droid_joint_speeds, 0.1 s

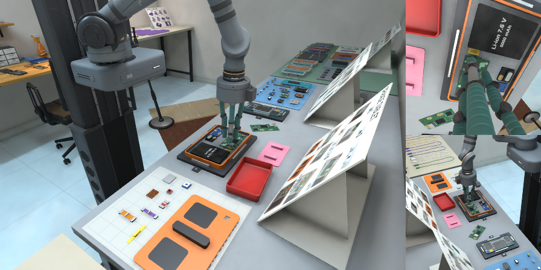R joints 41 -72 48 108 -8 28 57, 488 84 61, -1 -1 -100, -52 -85 1, 27. Torso joints 862. Base. Camera 800 -539 488, -48 71 -52, 83 55 -2

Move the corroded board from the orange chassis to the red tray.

[-0.07, 0.03, 0.13, -0.04, 0.07, -0.13, 0.00, 0.79, 0.002, 0.000, 0.000, 0.00]
